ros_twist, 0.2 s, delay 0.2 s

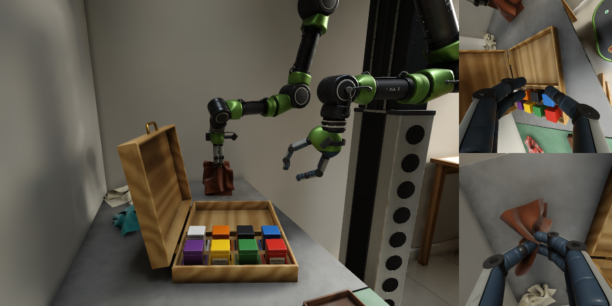R 496 -156 132, 0 0 -100, -10 99 0, 0, tips 0 -6 142, 12 7 144, -12 7 144. L 292 192 203, 59 -28 -76, -69 31 -65, 30, tips 0 24 145, 12 -23 146, -12 -23 147. Base. Camera 530 827 399, -8 -97 -22, -100 9 0

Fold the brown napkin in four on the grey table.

right_twist: {linear: {x: -0.002, y: -0.002, z: 0.001}, angular: {x: 0.00, y: 0.00, z: 0.00}}
right_gripper: {position: 0.000}
right_thumb: {thumb_x: 0.000, thumb_y: 0.000, thumb_z: 0.000}
right_index: {index_x: 0.000, index_y: 0.000, index_z: 0.000}
right_middle: {middle_x: 0.000, middle_y: 0.000, middle_z: 0.000}
left_twist: {linear: {x: 0.000, y: 0.000, z: 0.000}, angular: {x: 0.00, y: 0.00, z: 0.00}}
left_gripper: {position: 0.030}
left_thumb: {thumb_x: 0.000, thumb_y: 0.000, thumb_z: 0.000}
left_index: {index_x: 0.000, index_y: 0.000, index_z: 0.000}
left_middle: {middle_x: 0.000, middle_y: 0.000, middle_z: 0.000}
cmd_vel: {linear: {x: 0.000, y: 0.000}, angular: {z: 0.00}}
